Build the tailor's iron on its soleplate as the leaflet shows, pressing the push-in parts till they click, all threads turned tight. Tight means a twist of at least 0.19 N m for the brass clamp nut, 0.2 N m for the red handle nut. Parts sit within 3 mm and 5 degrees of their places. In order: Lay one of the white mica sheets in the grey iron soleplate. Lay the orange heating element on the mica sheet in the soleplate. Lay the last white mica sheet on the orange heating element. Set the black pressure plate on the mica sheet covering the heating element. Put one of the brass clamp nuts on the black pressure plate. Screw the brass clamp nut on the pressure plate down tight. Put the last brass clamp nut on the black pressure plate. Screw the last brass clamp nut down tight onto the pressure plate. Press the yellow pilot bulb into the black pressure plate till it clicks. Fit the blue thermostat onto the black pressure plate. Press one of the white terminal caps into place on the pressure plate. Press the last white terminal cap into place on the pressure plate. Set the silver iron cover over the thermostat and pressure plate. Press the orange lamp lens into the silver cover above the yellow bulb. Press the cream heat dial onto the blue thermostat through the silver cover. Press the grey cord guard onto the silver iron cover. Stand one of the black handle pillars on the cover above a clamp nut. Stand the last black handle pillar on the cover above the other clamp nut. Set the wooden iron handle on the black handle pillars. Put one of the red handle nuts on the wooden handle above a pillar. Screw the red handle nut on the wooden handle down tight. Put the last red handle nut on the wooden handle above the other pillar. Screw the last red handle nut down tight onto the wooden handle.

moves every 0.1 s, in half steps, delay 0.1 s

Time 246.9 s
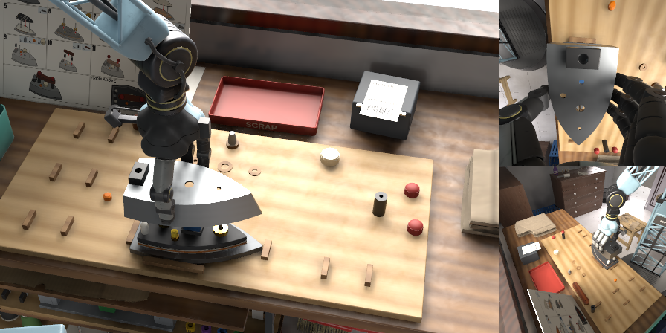C545 R468733472501600501521498598099t500435676i530557678m500557678r470554678e411576423

hold
R504504502
R505510504500502500500
R505514504
R504512502
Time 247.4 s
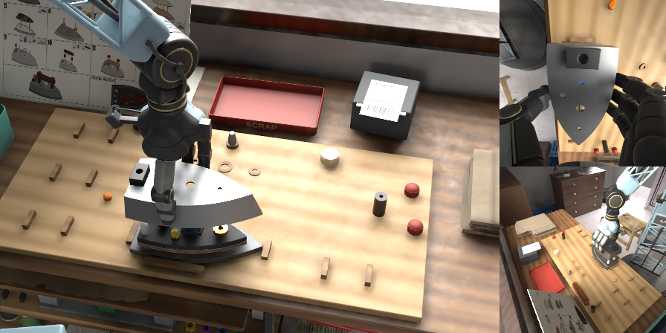C545 R468734473501600501521498598099t500435676i530557678m500557678r470554678e412576424

hold
hold
R500502500
R500496500
R500494500
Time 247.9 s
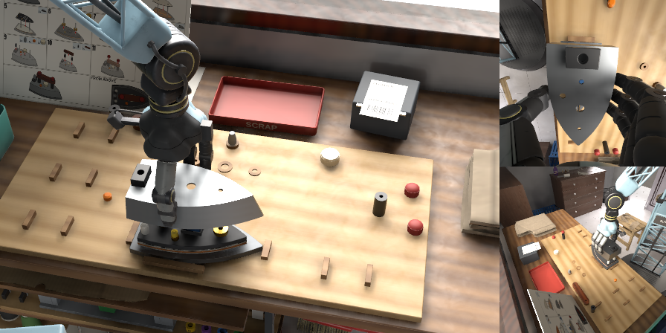C545 R469735473501600501521498598099t500435676i530557678m500557678r470553678e412577424

R502492499
hold
R500498500
R500504500
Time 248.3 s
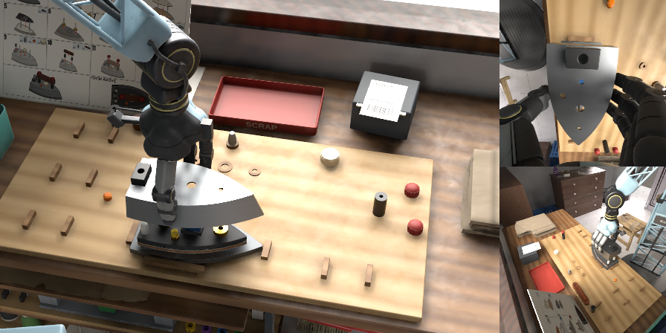C545 R469734473501600502521498598099t500435676i530557678m500557678r470553678e412576424

R500508500
R500508500t500517501m500489500r500494500
R500506500
R500508500
